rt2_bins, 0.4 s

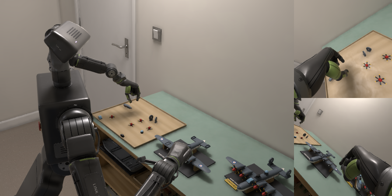R 440 -134 159, 45 47 -76, 55 53 65, 0, tips 21 44 80, 18 48 124, 6 44 74, -10 40 66, -22 38 59. L 429 514 102, 8 -20 -98, -96 -26 -3, 16, tips 15 -25 124, 15 -69 125, 6 -44 74, -10 -40 66, -21 -39 59. Base. Camera -28 -1123 969, 28 85 -45, 95 -31 1

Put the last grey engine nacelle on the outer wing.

0 128 128 128 128 128 128 255 128 128 128 128 128 128 128 128 128 128 128 128 128 128 128 116 195 101 121 126 185 213 128 128 128 128 128 128 128 128 128 128 128 128 128 128 128 128 128 128
